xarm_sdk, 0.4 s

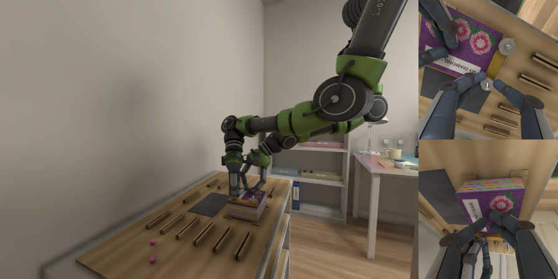R 450 45 88, 18 39 -90, -98 4 -18, 4, tips 0 -11 145, 12 10 147, -12 10 146. L 478 133 92, 0 0 -100, -34 94 0, 15, tips 0 17 144, 12 -12 146, -12 -18 146. Base. Camera 242 731 357, 48 -87 -11, -88 -48 -3
right.set_servo_cartesian([450.1, 44.5, 87.8, -168.5, 23.0, -87.6])
right.set_gripper_position(25)
right.move_thumb(0.0, -10.8, 145.4)
right.move_index(11.5, 10.2, 146.9)
right.move_middle(-11.5, 9.8, 146.4)
left.set_servo_cartesian([478.0, 132.9, 92.0, -180.0, 0.3, -160.3])
left.set_gripper_position(102)
left.move_thumb(0.0, 17.1, 143.8)
left.move_index(11.5, -12.1, 145.8)
left.move_middle(-11.5, -18.2, 146.1)
base.move(0.0, 0.0, 0.0)

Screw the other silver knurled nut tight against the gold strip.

right.set_servo_cartesian([448.1, 42.6, 79.3, -168.8, 22.8, -87.8])
right.set_gripper_position(83)
right.move_thumb(0.0, -11.5, 145.9)
right.move_index(11.5, 26.6, 152.3)
right.move_middle(-11.5, 10.2, 146.6)
left.set_servo_cartesian([478.6, 135.0, 90.9, -179.6, -0.2, -218.2])
left.set_gripper_position(0)
left.move_thumb(0.0, 11.1, 141.8)
left.move_index(11.5, -5.1, 143.8)
left.move_middle(-11.5, -9.2, 144.1)
base.move(0.1, -0.1, 0.0)
